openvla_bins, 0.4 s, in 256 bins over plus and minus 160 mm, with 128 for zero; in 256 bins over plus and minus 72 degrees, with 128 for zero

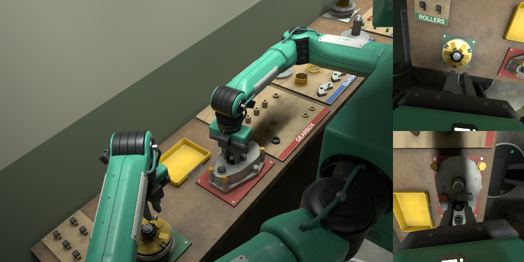R 104 76 1096, 10 73 67, 85 29 -45, 25. L -103 186 863, 10 73 67, 66 -56 50, 19. Base. Camera 880, -10 -73 -67

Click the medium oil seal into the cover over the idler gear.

128 131 131 128 128 128 29 128 128 128 128 128 128 43 128 128 128
